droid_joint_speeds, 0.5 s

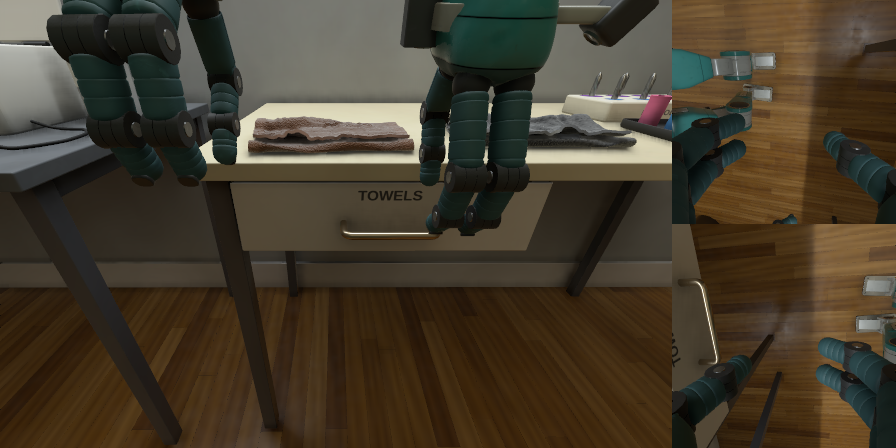R joints 99 54 -66 130 78 -95 -84, 402 -86 834, 15 -1 -99, -99 0 -15, 51, tips 0 -34 145, 12 34 147, -12 33 146. L joints 101 54 -59 120 -77 99 89, 366 85 880, -21 -1 -98, 98 -1 -21, 61, tips 0 40 145, 12 -38 147, -12 -38 147. Torso joints 380. Base. Head 0 30. Camera 185 0 928, 87 0 -50, 0 -100 0

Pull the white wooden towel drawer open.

[-0.14, -0.04, -0.31, 0.18, -0.92, 0.00, 0.21, 0.66, 0.000, 0.015, -0.002, 0.000, -0.015, -0.003, 0.000, -0.011, -0.001, 0.00, 0.00, 0.00, 0.00, 0.00, 0.00, 0.00, 0.52, 0.000, 0.000, 0.000, 0.000, 0.000, 0.000, 0.000, 0.000, 0.000, 0.000, 0.000, 0.000, 0.000, 0.00, 0.00]
